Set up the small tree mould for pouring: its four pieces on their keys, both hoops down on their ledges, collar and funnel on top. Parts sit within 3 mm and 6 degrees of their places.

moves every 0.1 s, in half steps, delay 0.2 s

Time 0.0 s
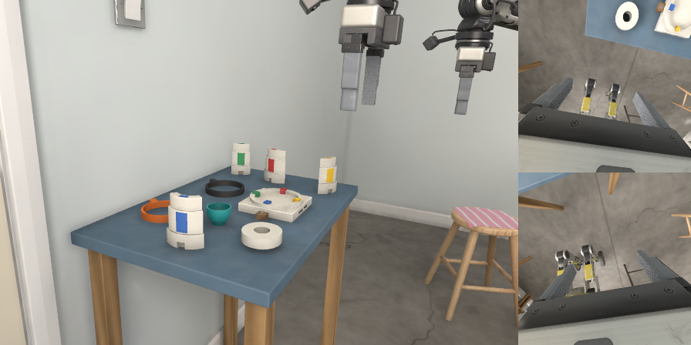C516 R610520457500600500548500588110e680481459 L536514390500600500547500588110e557472322

hold
B501500496
B504500486
B508500473
L500500502 B512500459
R502500502 B516499447
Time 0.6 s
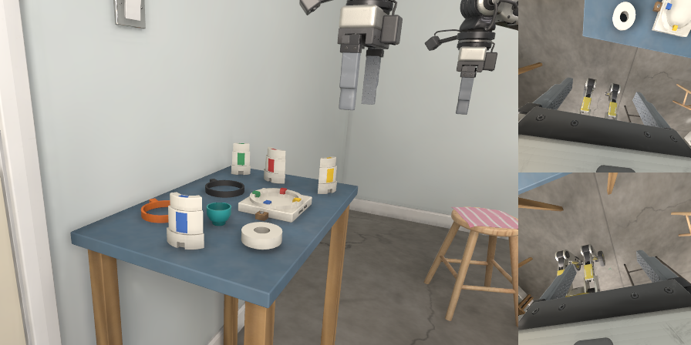C516 R612520458500600500550500587110e681481459 L536513393500600500550500587110e556472324

L502500502 B519499438
B520499431
B521498426
B522498424
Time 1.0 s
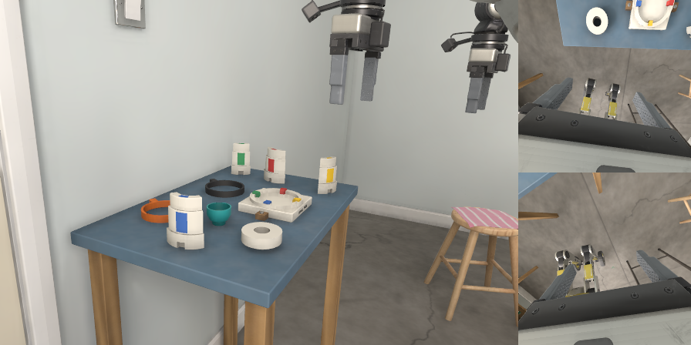C516 R622520465500600500561500579110e692481455 L539513411500600500561500579110e549472341

B522498426
B521499430
L500500500 B519499436
B516499444
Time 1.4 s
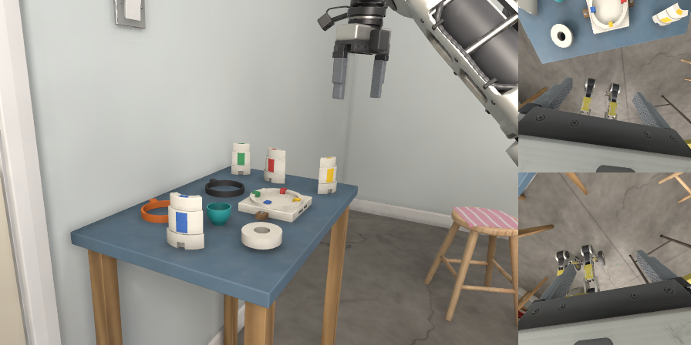C516 R644520473500600500579500561110e708481447 L549513442500600500579500561110e542472368

B513499455
B509500468
L498500498 B505500481
R498500498 B504500494
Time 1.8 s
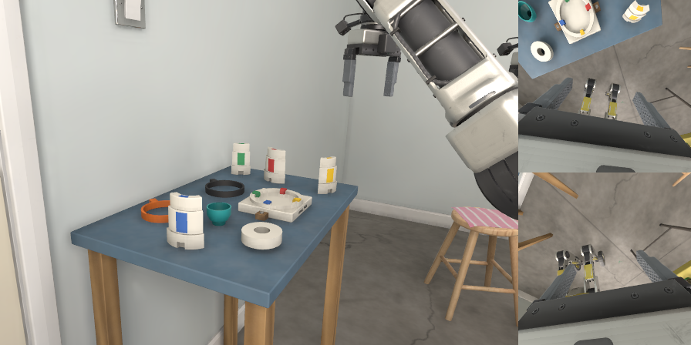C516 R658520475500600500588500548110e718481439 L560514459500600500588500548110e541472389

R498500500 B513500500
B529500501
B544500500
B551500500
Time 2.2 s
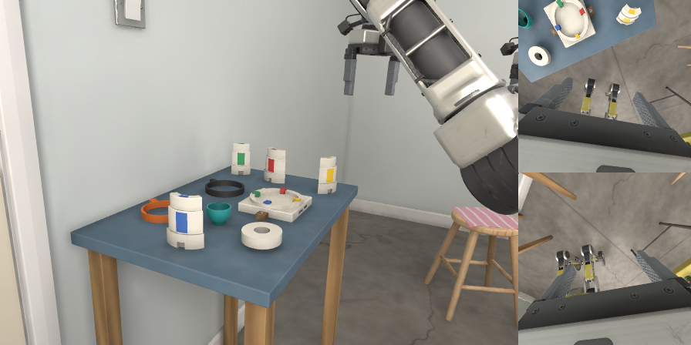C516 R658520478500600501589500546110e718481439 L560513463500600501589500546110e540472394

B551500499
B544500499
B531500500
L500498498 B514500501
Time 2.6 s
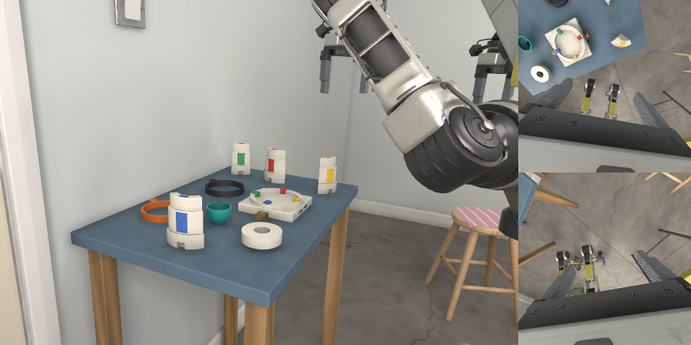C516 R649520495500600500589500546110e709481457 L551514481500600500589500546110e531472412

B504500506
B504500516
B510500529
R496502502 L496502502 B516501542
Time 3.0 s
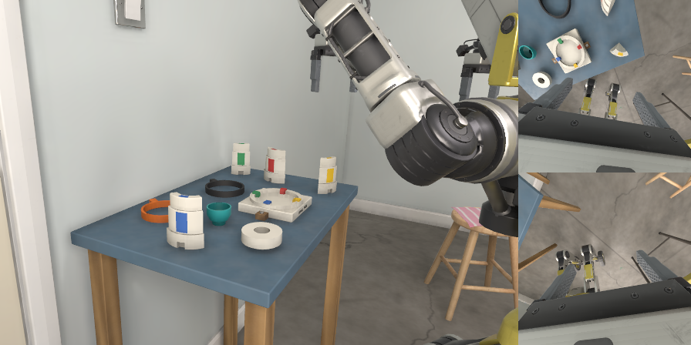C516 R644520503500600500588500547110e704481465 L546513487500600500588500547110e526472420

B521501553
B525501562
R498500502 L498502500 B528502568
B530502573
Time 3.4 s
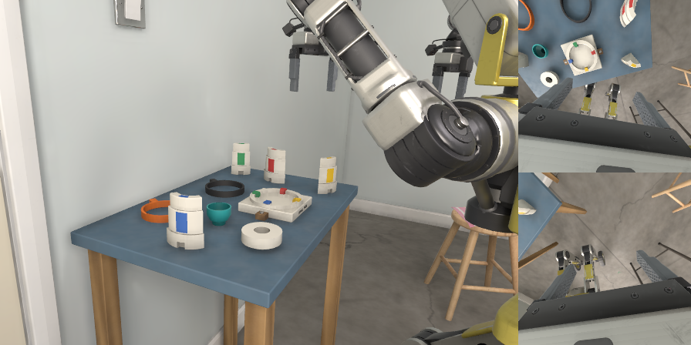C516 R625520512500600500581500559110e692480480 L529513484500600500581500559110e521472414

L498500498 B530502576
B530502577
B529502575
B528502570
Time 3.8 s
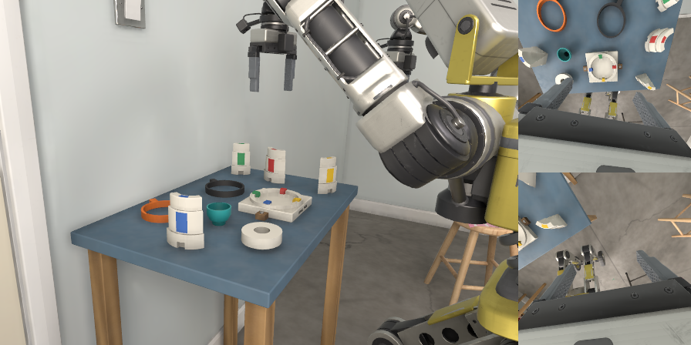C516 R591520522500600500566500575110e664480506 L504514473500600500566500575110e511472404

B525502564
B522501555
B518501545
R502500500 L502500502 B513500534
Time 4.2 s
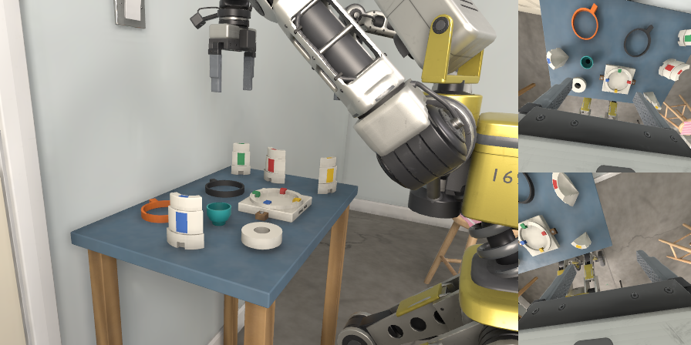C516 R558520525500600500549500587110e632480524 L483514459500600500549500587110e504472392

B508500522
R504500500
L502498502
hold
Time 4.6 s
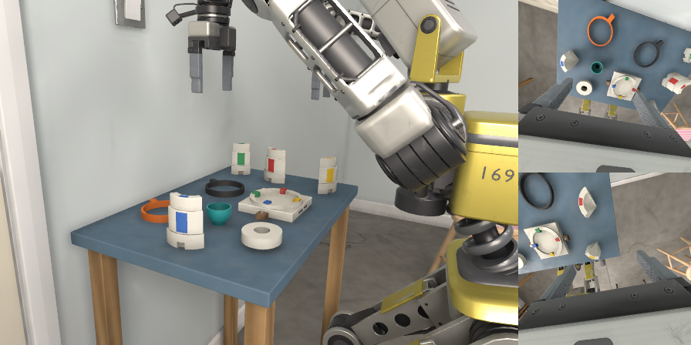C516 R544520523500600500542500591110e614480530 L475514452500600500541500591110e501472386

hold
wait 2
R502500502
R504500506500504502500
R507502515498508504500
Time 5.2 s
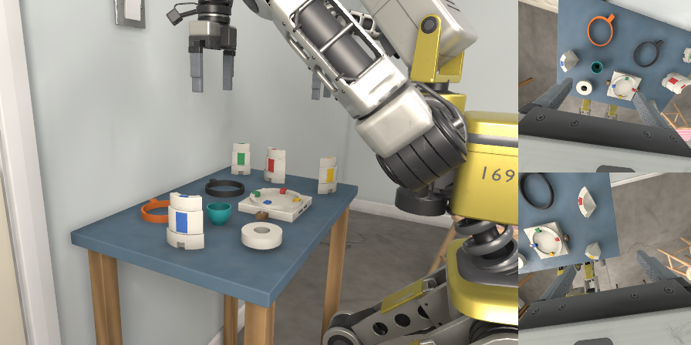C516 R544520524500600500542500591110e615481531 L475513452500600500541500591110e501472386

R512502523496512506500e520514503
R518504529496514506500e526518504
R520506532493518508500e529528508
R521512536491520507500e533536510
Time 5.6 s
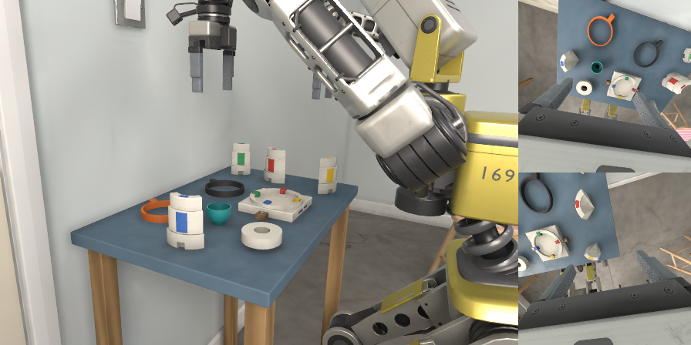C516 R546521526497600498546503589110e617483531 L475513452500600500541500591110e501472386

R523518540491522509500e533542510
R523524540489524509500e533550512
R521530538485524509500e531560516
R516536533483522509500e525562516
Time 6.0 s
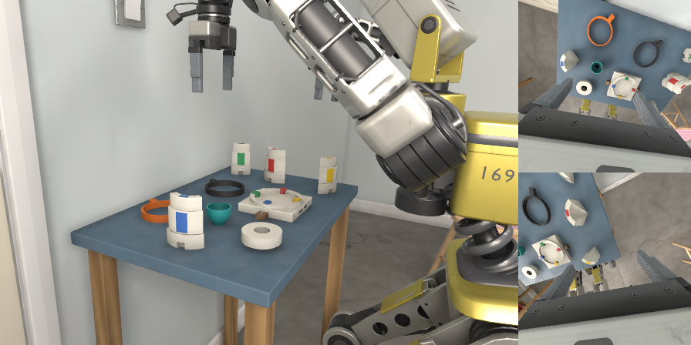C516 R550523534490599493558511581110e624490534 L475513452500600500541500591110e501472386

R508544529483520509500e517570517
R500550522481516509500e507574519
R489554513479514507500e497576520
R478554504482510505500e482576523
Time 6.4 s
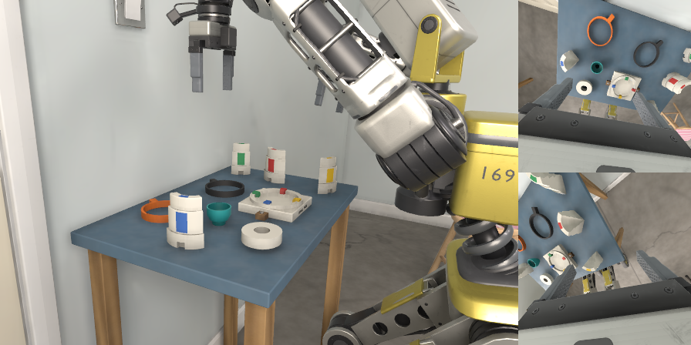C516 R554531541481597484569525568110e629504537 L475513452500600500541500591110e501472386

R464554493482506503500e468572522
R453550485484502501500e456568523
R445548478488498499500e446558520 Le498496498
R442540474492496497500e441544518
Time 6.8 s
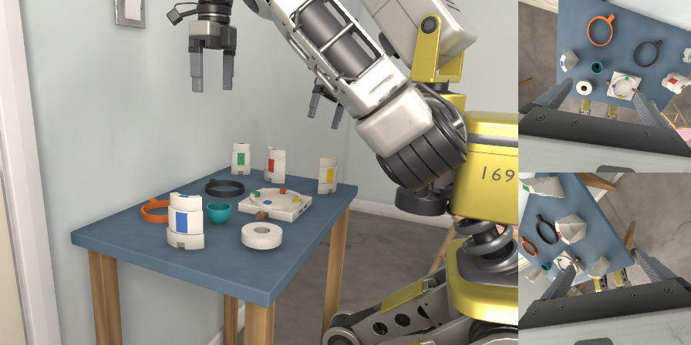C516 R549542543476593471573537558110e626520542 L475513452500600500541500591110e501472386

R440534472496494494500e435534515
R444528472503492490500e431520513
R448522472507492490500e435508509
R450518474511492491500e433496507
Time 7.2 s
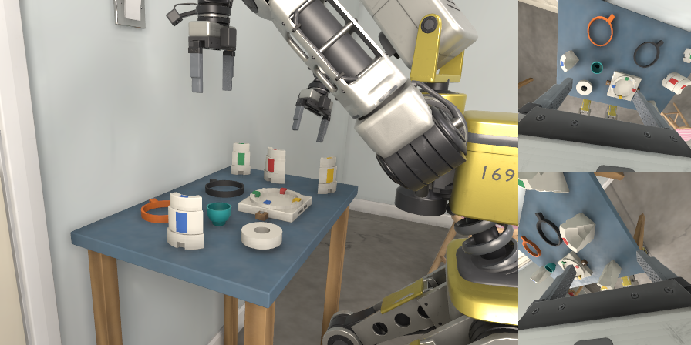C516 R537551537479591464573539557110e613531545 L475514452500600500541500591110e501472386

R454512477515492489500e435488505
R457506479517494489500e440486502
R461502481519494491500e446478500
R465500485521494491500e452472498
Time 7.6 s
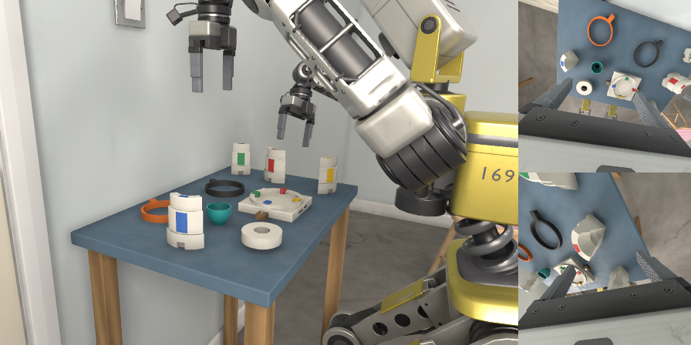C516 R526555531489595471571528564110e599531547 L475514452500600500541500591110e501472386

R469496490521496493500e454474497
R473492492518496495500e460474495
R478492496518498495500e466474494 Le498496498
R482492499516498495500e472476494
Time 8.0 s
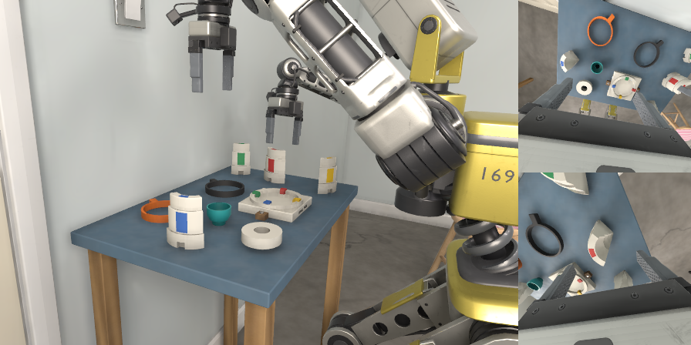C516 R518555528496599485570514570110e587526546 L475513452500600500541500591110e501472386

R486494499512498497500e478478494
R490494499510500499500
R494496500508500499500
hold
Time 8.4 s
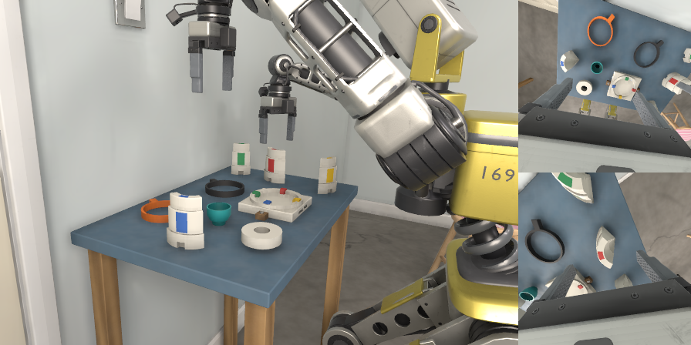C516 R514553527500600497569503572110e581521545 L475514452500600500541500591110e501472386

hold
hold
hold
R500504500500500500460 L497508488500500500460
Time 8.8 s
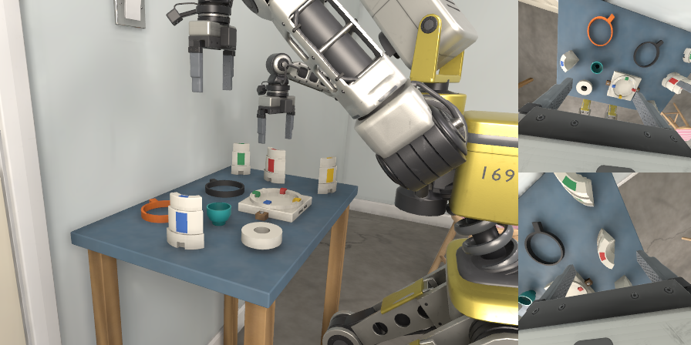C516 R513553527500600500569500572110e580520545 L475513452500600500541500591110e501472386

R498510500500500500460 L494520473500498500460
R498514498500500500460 L487542453500496500460
R498518498500500500463 L484562439500494500468
R498526500 L481574424500492500500e482514422
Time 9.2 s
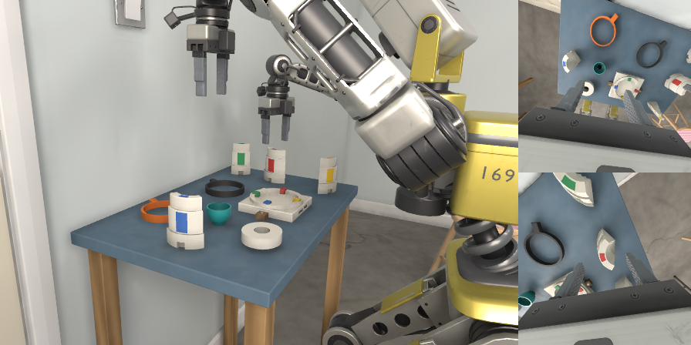C516 R513554527500600500569500572066e580520545 L474516448499600500541500591070e500472383

R498532500 L480580420500490498500e486518421
R500528500 L480584420500490498500e486524423
R500520500500500500462 L480584422500490500500e481536424
L483580427500492500500e477550428
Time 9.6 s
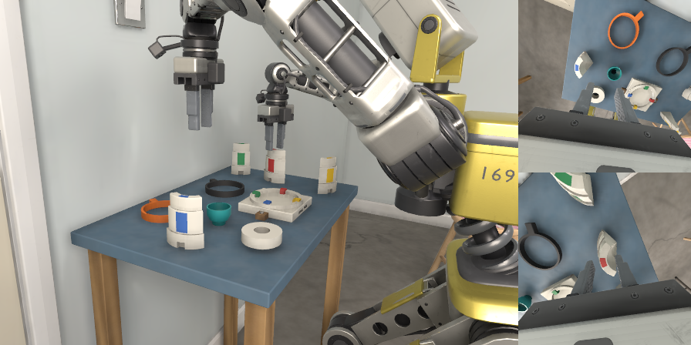C516 R513560527500600500569500572038e580522545 L470533432500600500535500594038e496475367

R500504500 L485576435500494500500e479556436
L487558457
L494536475
L499516492
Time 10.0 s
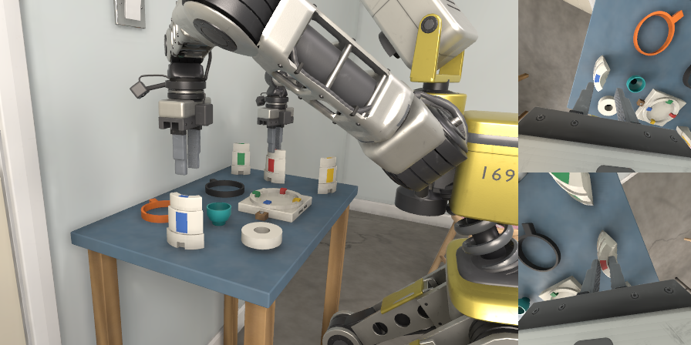C516 R513561527500600500569499572017e581523545 L467550417500600501530499595038e492485351

hold
hold
L500500500
R500502500
R500492498
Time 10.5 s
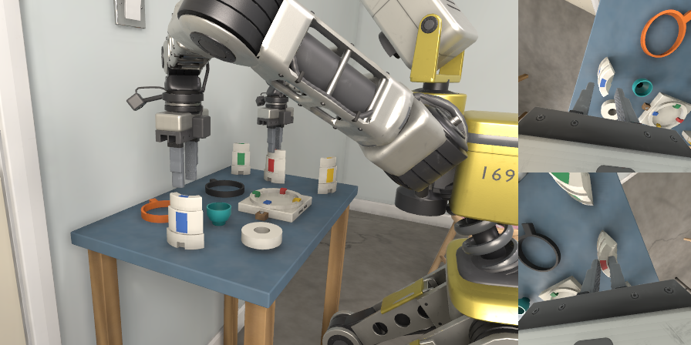C516 R513561527500600501569499572017e580523545 L466553415500600501530500595038e492488348

R502480494498504500500
R503468480500522502500
R506468468500546500500
R511470459500568500500
R511476455500582500500e494484498
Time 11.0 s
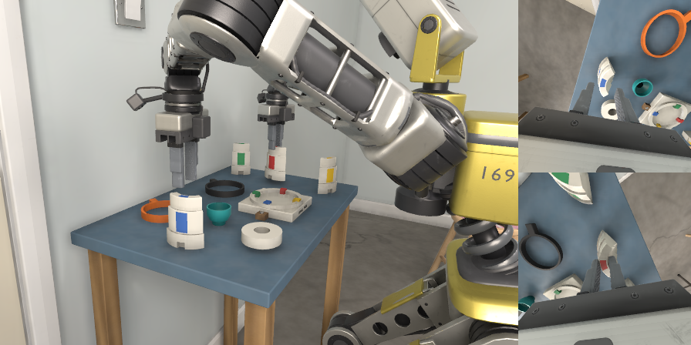C516 R513559526500600500572500570017e580522545 L466553415500600500530500595038e492488348

R511480453500588500500e496480498
R511484453500590500500e494472496
R511486455500590500500e496472496
R511488457500590500500e494478496
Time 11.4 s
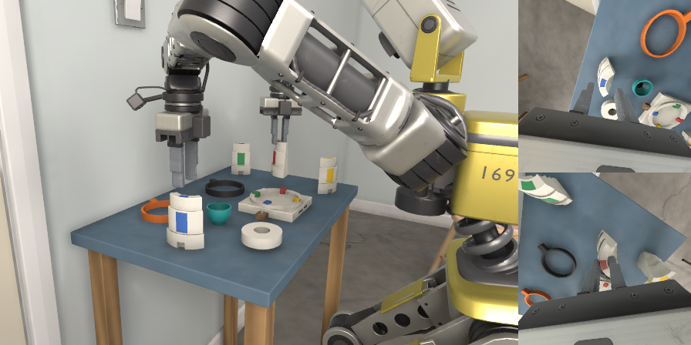C516 R516553516500600500599500517017e579518544 L466553415500600500530500595038e492488348

R509490459500590500500e490484495
R507490458500590500500e488486495
R505490456500590500500e484484493
R505492456500590500500e481484491
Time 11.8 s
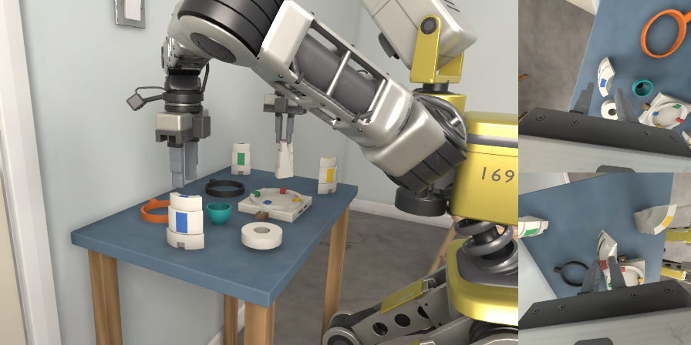C516 R518550507500600500588500453017e577514543 L466553415500600500530500595038e492488348

R503492454500590500500e481482491
R499494454500590500500e477480488
R496496450500590500500e473480486
R494496447500588500500e469478482
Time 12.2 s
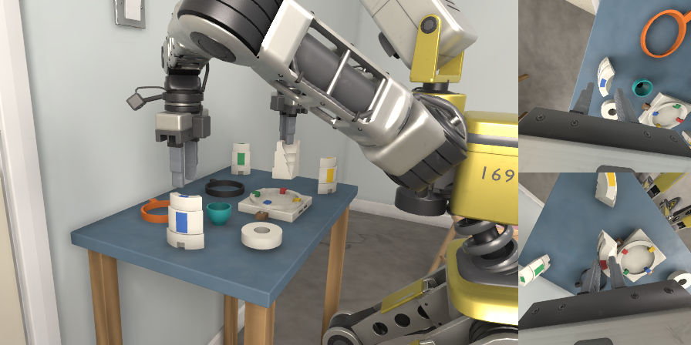C516 R519549497500600500540500408017e573510542 L466553415500600500530500595038e492488348

R492498443500576500500e465478479
R488500445500560502500
R487502453500536500500
R489504465
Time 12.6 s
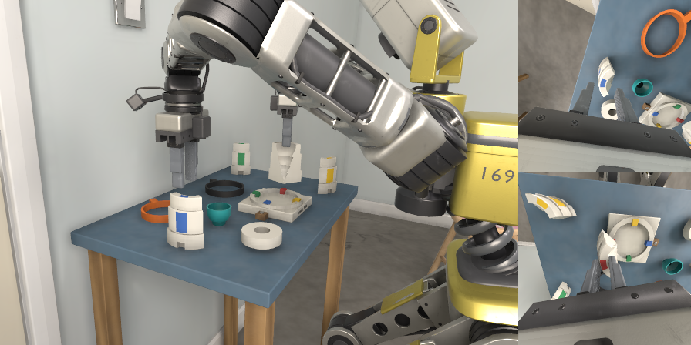C516 R518548487500600500485500401017e567505537 L466553415500600500530500595038e492488348

R493506479
R496510494
R500508500
R500504500
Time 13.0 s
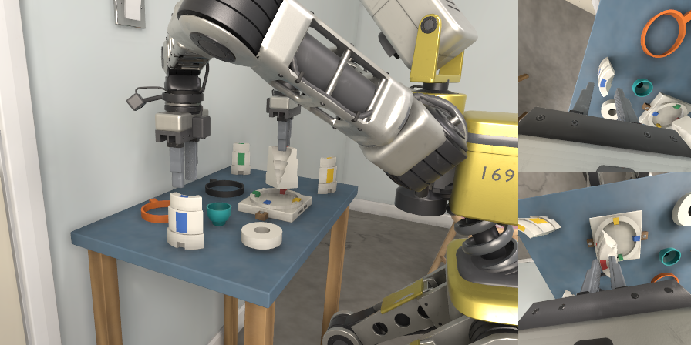C516 R516549478500600501464500407017e560504534 L466553415500600500530500595038e492488348

R500502500
hold
hold
hold
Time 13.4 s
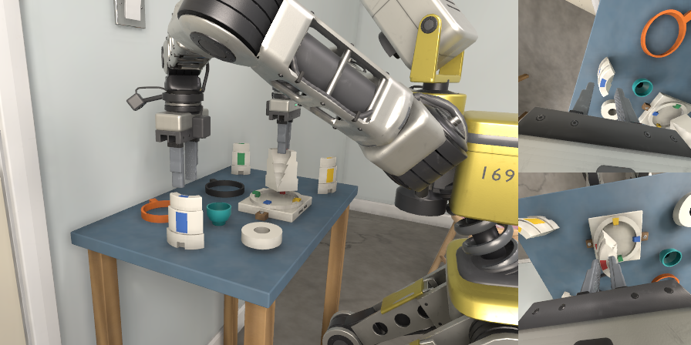C516 R516551478500600500464500407017e560504534 L466553415500600500530500595038e492488348

R498502500
R498506500498500502500
R498510500
R500510500
R500512500
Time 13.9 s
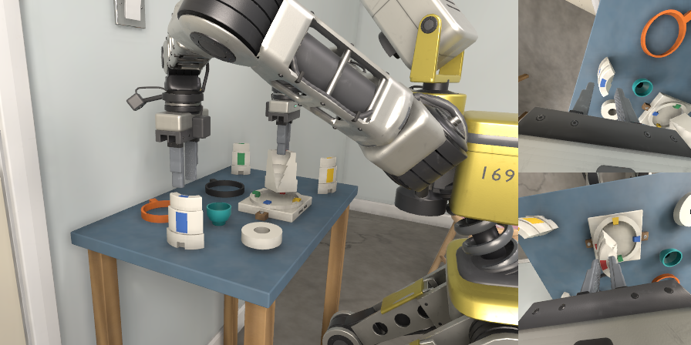C516 R515552478499600500464500407017e560505534 L466553415500600500530500595038e492488348

R500514500
R500514500
R500512500
hold
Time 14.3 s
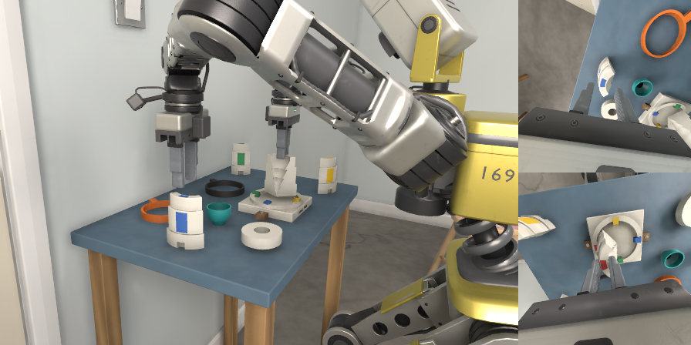C516 R515555478499600499464499407017e560506534 L466553415500600500530500595038e492488348

hold
R500504500500500500513
hold
hold
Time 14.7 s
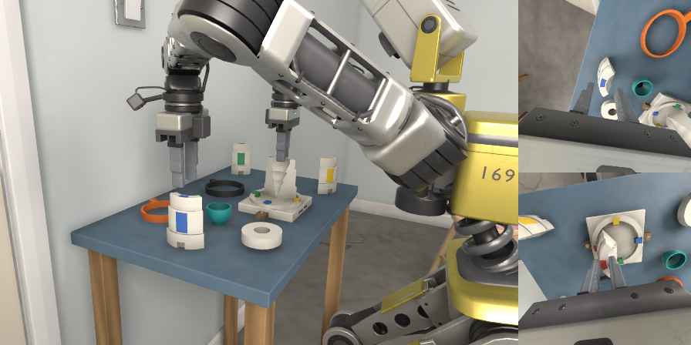C516 R515556478499600499464499407017e560507535 L466553415500600500530500595038e492488348

hold
R500496500
R500486500
R500476502500502500500
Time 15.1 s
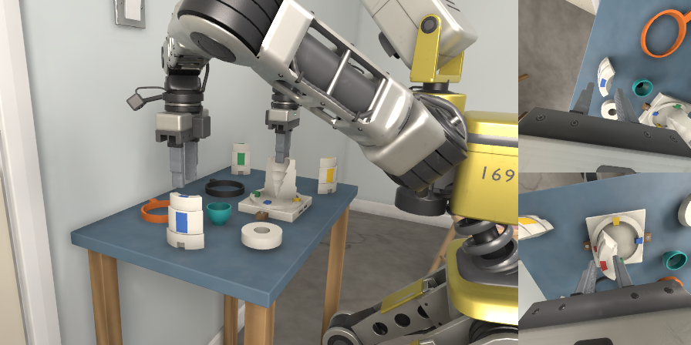C516 R515556478499600499464499407030e560507535 L466553415500600500530500595038e492488348

R493474518500508498500
R485478537500520500500
R480484557500542500500
R475490568500564500508
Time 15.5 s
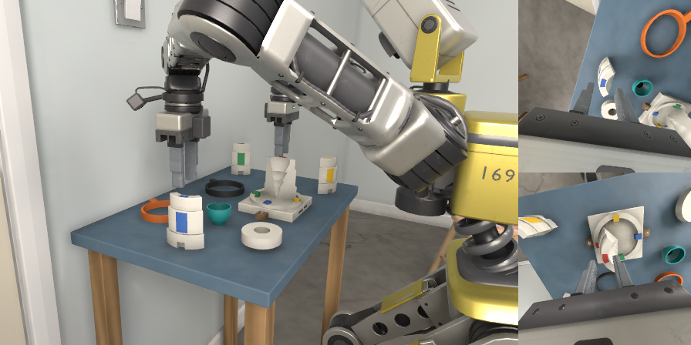C516 R514552480499600499460499408030e561506535 L466553415500600500530500595038e492488348

R473494572500580500500
R473496570500586500500e520492507
R475496568502588498500
R475498566502590498500
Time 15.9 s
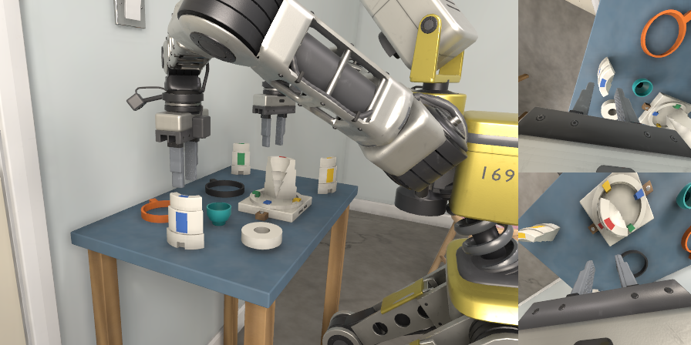C516 R509550495499600499421499439038e566506537 L466553415500600500530500595038e492488348

R475500562500590500500
R477498563500588500500
R477498563502588500500
R475500562502588500500
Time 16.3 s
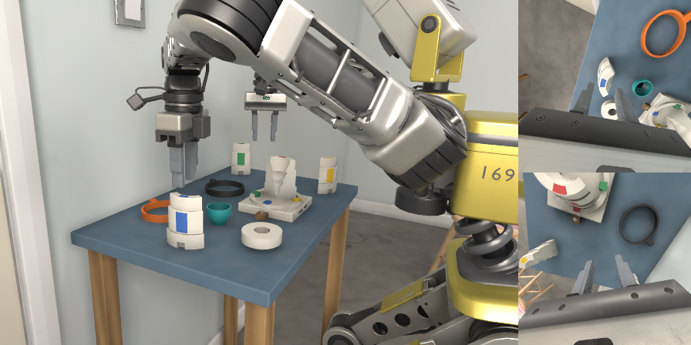C516 R503549509500600500400500501038e568505538 L466553415500600500530500595038e492488348

R475500564500588500500
R475500566500590500500
R473502570500590500500e487492491
R470504574500584500500
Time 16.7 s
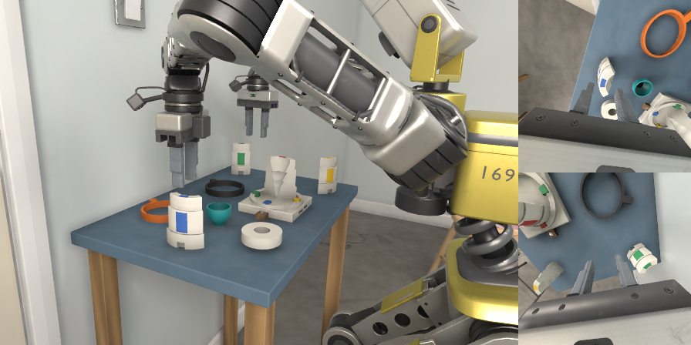C516 R498549523500600500421500562038e568505538 L466553415500600500530500595038e492488348

R470504576502568500500
R472508574502548500500
R478510557500526500500
R485512537
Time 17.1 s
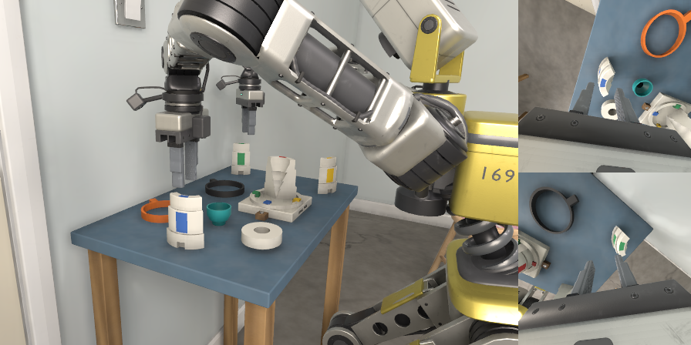C516 R492550538500600500467500594038e564504536 L466553415500600500530500595038e492488348

R493512518
R498512506
hold
hold
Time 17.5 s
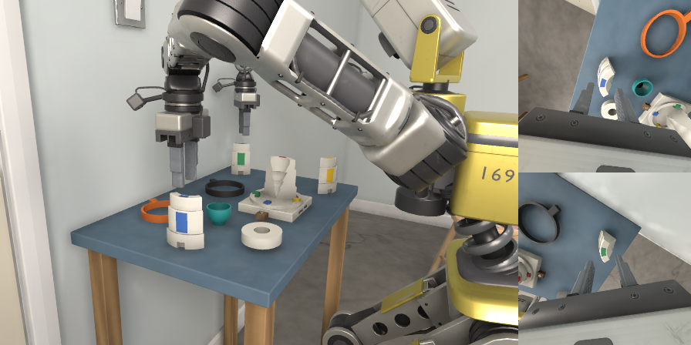C516 R489552545501600499474501597038e559506534 L466553415500600500530500595038e492488348

hold
R500512500
R500524500500498500500
R502534500
R502536500
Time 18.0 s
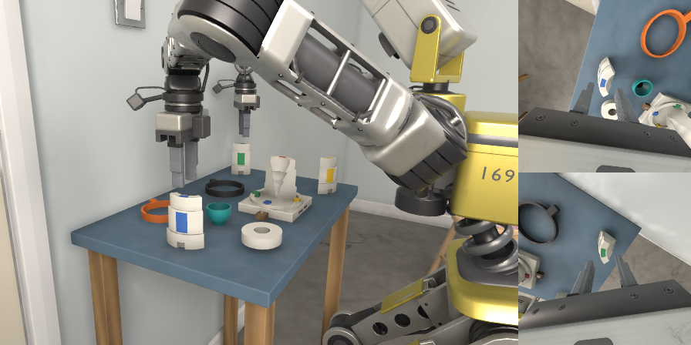C516 R489554545500600500474500597038e560507534 L466553415500600500530500595038e492488348

R500530500
R500520500
hold
hold
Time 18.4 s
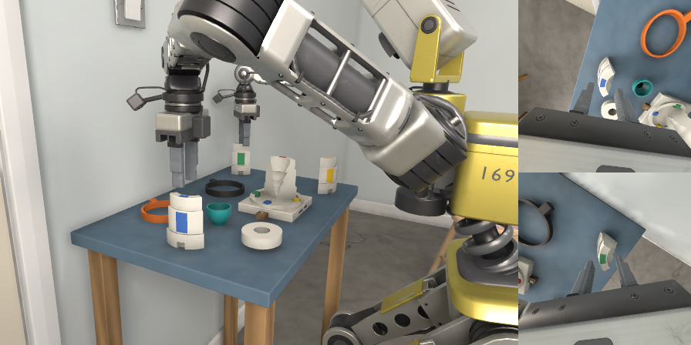C516 R489561546501600500473500596038e560510535 L466553415500600500530500595038e492488348

hold
R500500500500500502462
hold
hold
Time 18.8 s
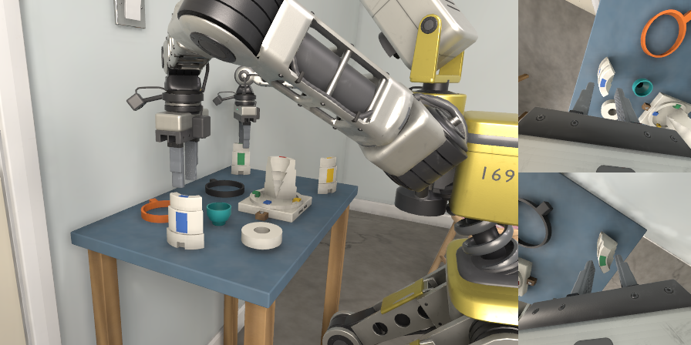C516 R489562546500600500473500596038e560510535 L466553415500600500530500595038e492488348

hold
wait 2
R498488494
R499476488500496500500
R498470472500474500500
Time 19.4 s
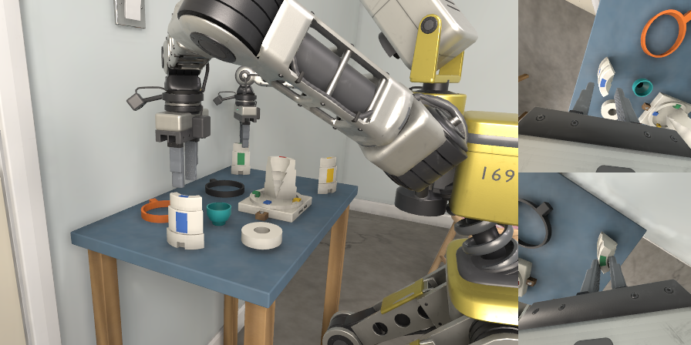C516 R489562546500600500473500596018e561510536 L466553415500600500530500595038e492488348

R497472456500450500500
R498478446500428500500
R498484442500412500500
R498486444500406500500
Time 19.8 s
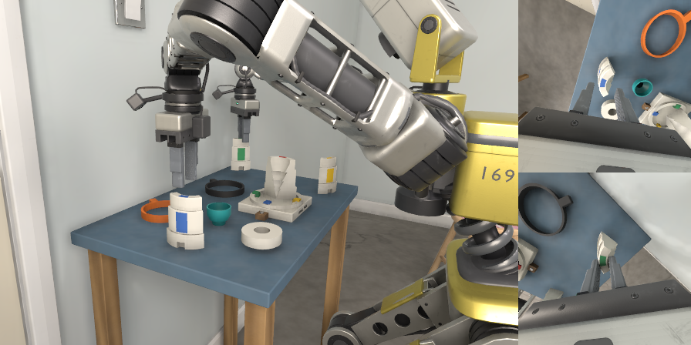C516 R489556538500600500450500586018e561508535 L466553415500600500530500595038e492488348

R498488446500406500500
R498490448500406500500
R498492452500404500500
R498492452500404500500
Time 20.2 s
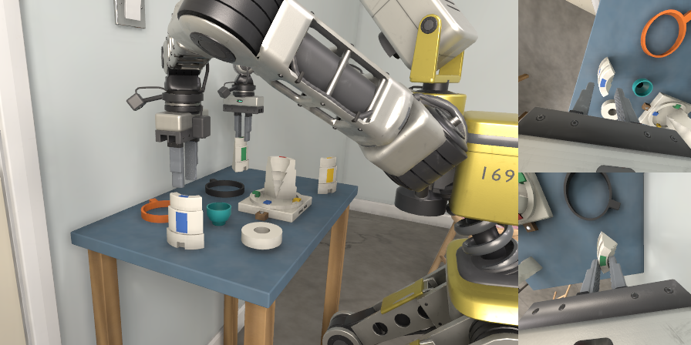C516 R489554528500600500409500542018e560507534 L466553415500600500530500595038e492488348

R499494454500406500500e490494493
R499494454498406500500e489492491
R497494456498404500500
R497494454500404500500
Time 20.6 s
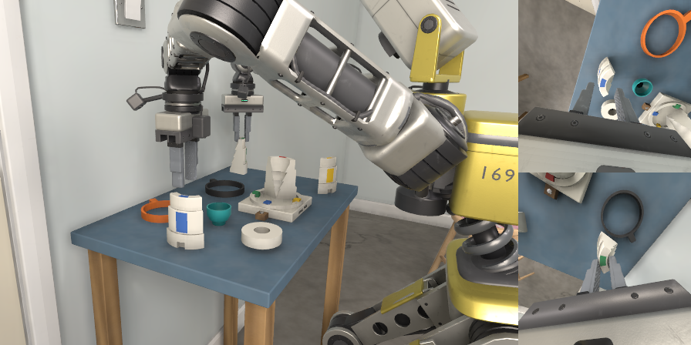C516 R488552516500600501406500465018e558506533 L466553415500600500530500595038e492488348

R499494454500404500500
R501494456498406500500
R501494456498406500500
R501494454500404502500
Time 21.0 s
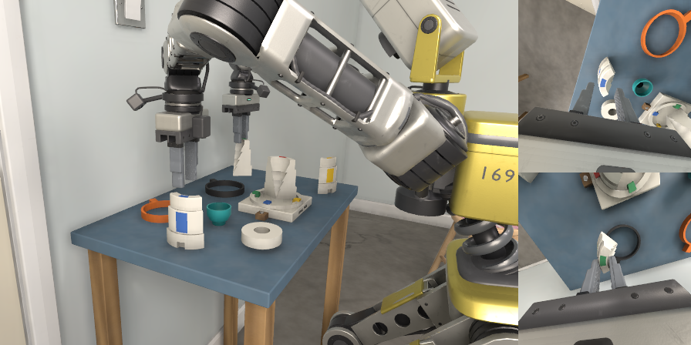C516 R488551506500600500452500412018e555506531 L466553415500600500530500595038e492488348

R502494452500404502500
R504494452500404500500
R506496452500406500500
R510496449498406500500
